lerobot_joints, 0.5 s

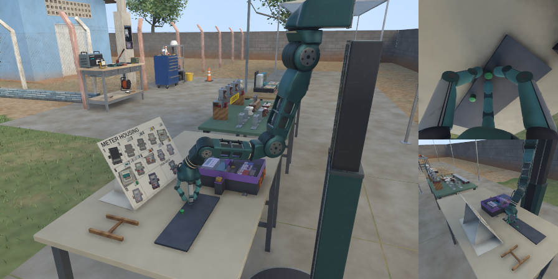R joints -33 9 91 -21 -65 -147, 445 195 25, 0 0 -100, -100 -5 0, 26, tips 0 -22 153, 18 11 152, -18 11 153. Torso joints 795. Base. Camera 7 1110 646, 34 -88 -34, -93 -36 0
{"j1.pos": -32.9, "j2.pos": 8.9, "j3.pos": 90.5, "j4.pos": -20.6, "j5.pos": -64.9, "j6.pos": -147.1, "grip.pos": 18, "thumb_x.pos": 0.0, "thumb_y.pos": -21.5, "thumb_z.pos": 152.9, "index_x.pos": 18.3, "index_y.pos": 10.6, "index_z.pos": 152.4, "middle_x.pos": -18.4, "middle_y.pos": 10.6, "middle_z.pos": 152.5, "t1.pos": 795.4, "forward.pos": 0.0, "left.pos": 0.0, "turn_left.pos": 0.0}

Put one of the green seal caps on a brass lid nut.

{"j1.pos": -32.8, "j2.pos": 8.8, "j3.pos": 90.0, "j4.pos": -20.5, "j5.pos": -64.1, "j6.pos": -147.2, "grip.pos": 18, "thumb_x.pos": 0.0, "thumb_y.pos": -21.6, "thumb_z.pos": 152.9, "index_x.pos": 18.7, "index_y.pos": 10.6, "index_z.pos": 152.5, "middle_x.pos": -18.7, "middle_y.pos": 10.6, "middle_z.pos": 152.6, "t1.pos": 795.3, "forward.pos": 0.0, "left.pos": 0.0, "turn_left.pos": 0.0}
